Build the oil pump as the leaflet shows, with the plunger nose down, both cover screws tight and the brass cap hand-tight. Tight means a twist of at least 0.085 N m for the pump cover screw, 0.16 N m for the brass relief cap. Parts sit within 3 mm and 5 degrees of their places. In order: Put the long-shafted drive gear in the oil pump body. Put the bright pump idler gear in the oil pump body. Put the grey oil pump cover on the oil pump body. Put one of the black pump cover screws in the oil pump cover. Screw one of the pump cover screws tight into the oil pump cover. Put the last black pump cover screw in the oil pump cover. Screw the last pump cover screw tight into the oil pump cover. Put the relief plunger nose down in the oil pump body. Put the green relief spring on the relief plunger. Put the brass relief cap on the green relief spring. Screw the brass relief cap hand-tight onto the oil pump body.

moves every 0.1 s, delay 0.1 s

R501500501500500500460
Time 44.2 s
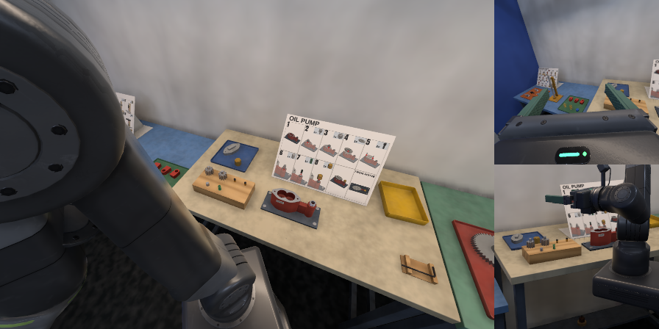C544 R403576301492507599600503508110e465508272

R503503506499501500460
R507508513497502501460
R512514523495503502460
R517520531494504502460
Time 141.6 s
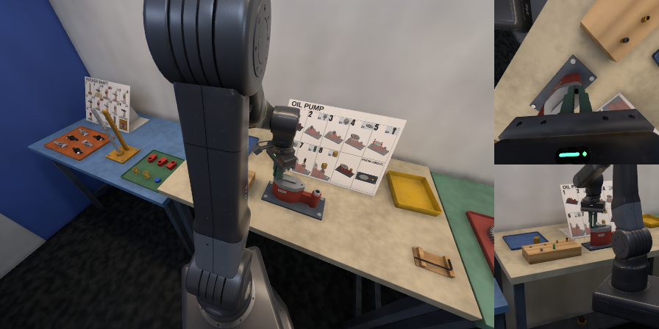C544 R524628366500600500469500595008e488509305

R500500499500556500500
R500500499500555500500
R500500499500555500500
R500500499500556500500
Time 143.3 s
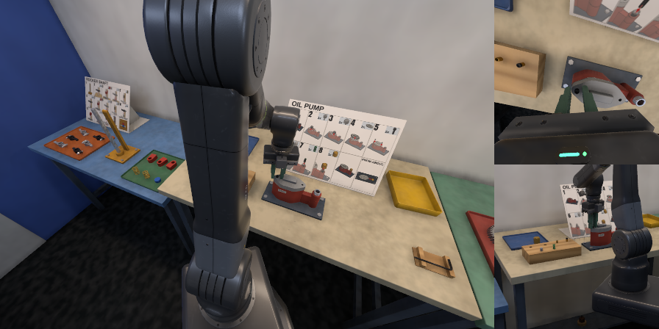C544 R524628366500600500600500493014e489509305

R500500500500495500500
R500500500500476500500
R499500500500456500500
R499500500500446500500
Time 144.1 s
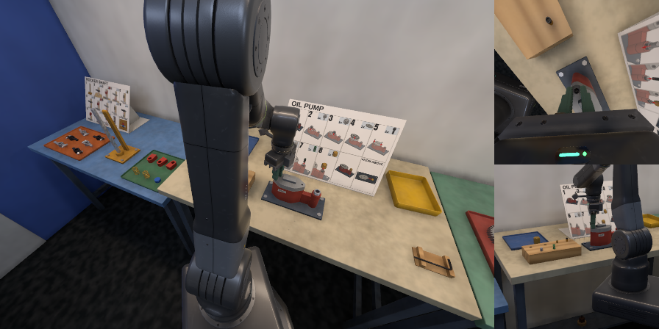C544 R524628366500600500563500578014e488509306

R499500499500444500500
R499500500500444500500
R500500500500444500500
R500500500500444500500
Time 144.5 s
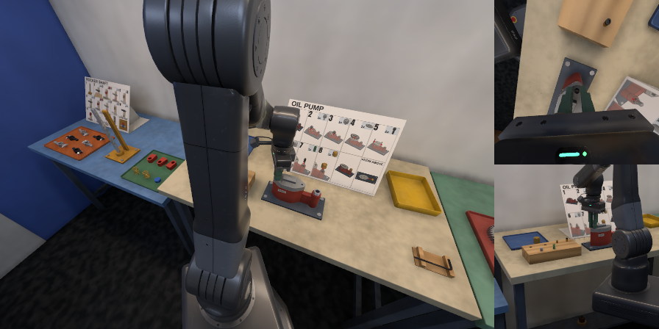C544 R524628366500600500485500599014e488509305

R499500499500444500500
R499500499500444500500
R500500500500444500500
R500500500500445500500
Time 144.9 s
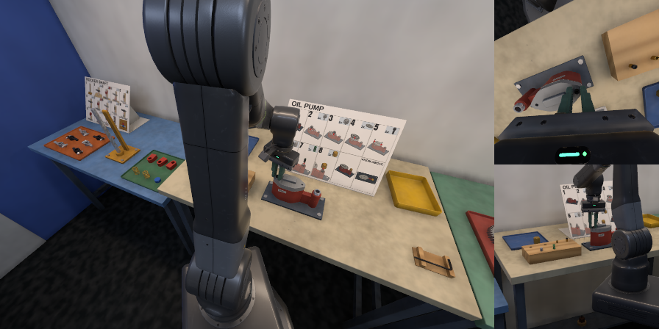C544 R524628366500600500417500555014e488509305

R500500500500445500500
R500500500500444499500
R500500500500444499500
R499500499500444500500
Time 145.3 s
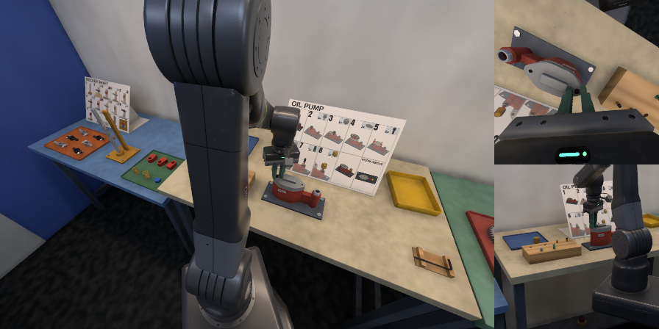C544 R524628366500600500406500466014e488509306

R499500499500444500500
R500500499500444500500
R500500500500444500500
R500500500500444500500
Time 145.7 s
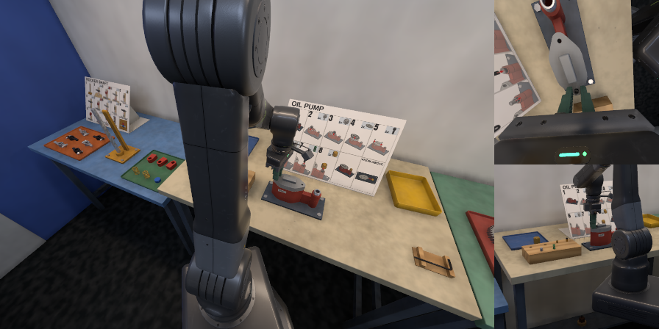C544 R524628366500600500452500412014e488509305

R499500500500444500500
R499500499500445500500
R499500499500445500500
R500500499501444500500
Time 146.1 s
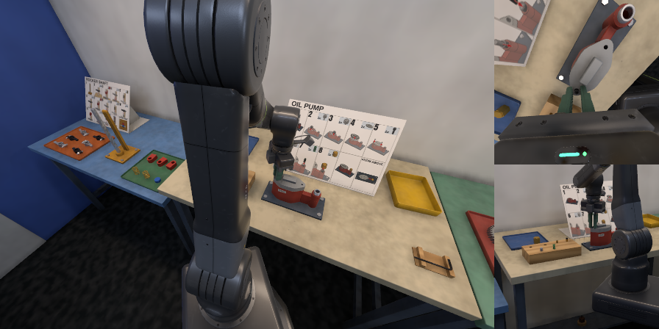C544 R524628366500600500542500409014e488509305

R500500500501448500500
R499500500500467500500
hold
R500500500500498500500
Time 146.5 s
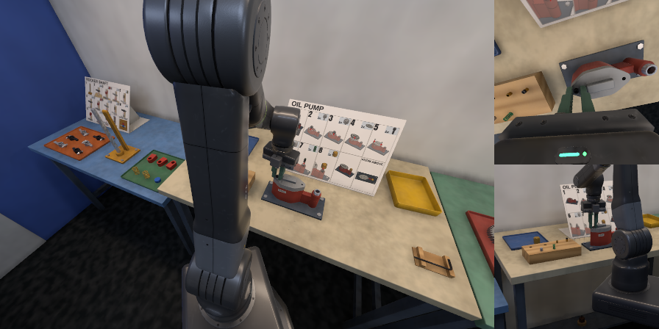C544 R524628366500600500585500448014e488509305

hold
hold
R500500499500500500486
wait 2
R499500500
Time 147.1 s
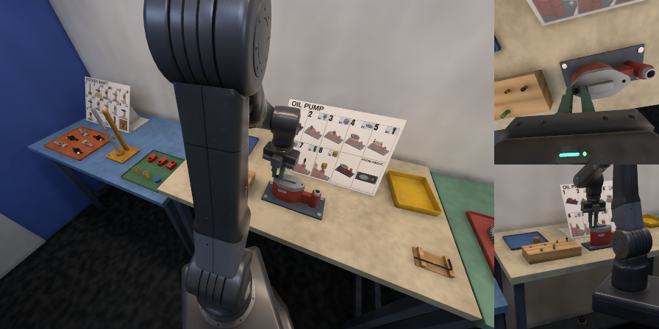C544 R524628366500600500586500450014e488509305

hold
hold
R500500499500504500500
R500500499500523500500
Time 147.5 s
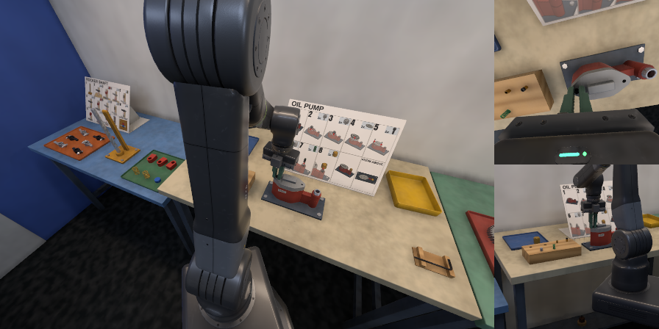C544 R524628366500600500586500449009e488509306

R500500499500544500500
R500500499500554500500
R500500499500556500500
R500500499500556500500
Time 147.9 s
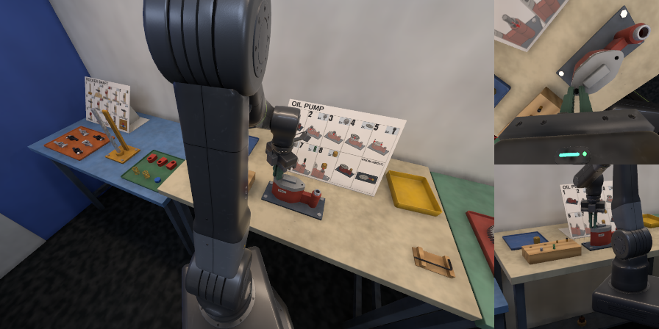C544 R524628366500600500539500408009e489509305

R500500499500556500500
R500500499500556500500
R500500499500556500500
R499500499500556500500
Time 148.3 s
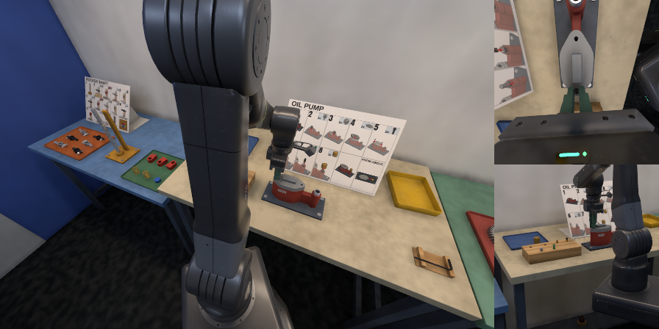C544 R524628366500600500458500409009e488509305

R499500499500556500500
R499500500500556500500
R500500500500556500500
R500500500500556500500
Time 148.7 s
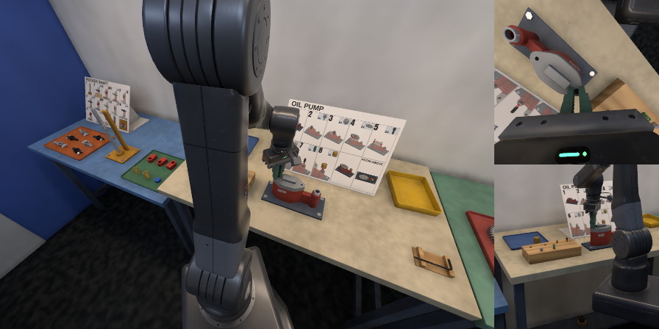C544 R524628366500600500405500470009e488509305

R500500500500556500500
R500500500500556500500
R500500500500556500500
R500500499500556500500
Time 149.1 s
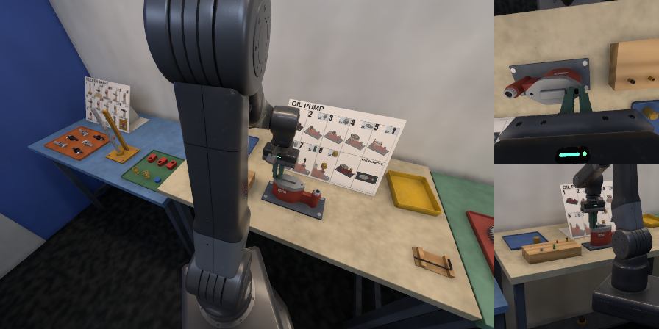C544 R524628366500600500413500550008e488509306

R500500499500556500500
R500500499500557500500
R500500499500557500500
R500500499500556500500
